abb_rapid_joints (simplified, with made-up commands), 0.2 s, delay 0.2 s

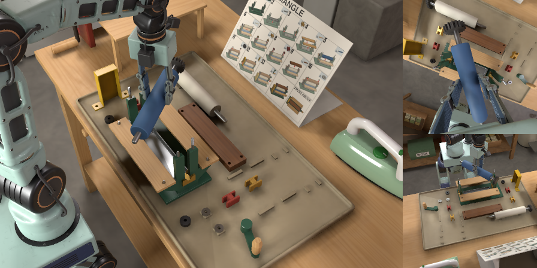R joints -26 -1 -12 111 0 70 -24, 392 90 276, 0 1 -100, 61 -79 0, 47. Torso joints 368. Base. Camera -9 -695 1112, 37 55 -75, 83 -56 0
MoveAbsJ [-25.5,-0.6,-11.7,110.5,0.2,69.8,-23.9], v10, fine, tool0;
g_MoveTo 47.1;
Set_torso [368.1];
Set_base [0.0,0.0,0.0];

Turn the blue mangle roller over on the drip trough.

MoveAbsJ [-25.7,-0.2,-11.1,110.2,-0.1,70.2,-40.3], v20, fine, tool0;
g_MoveTo 37.8;
Set_base [-0.1,0.1,0.0];
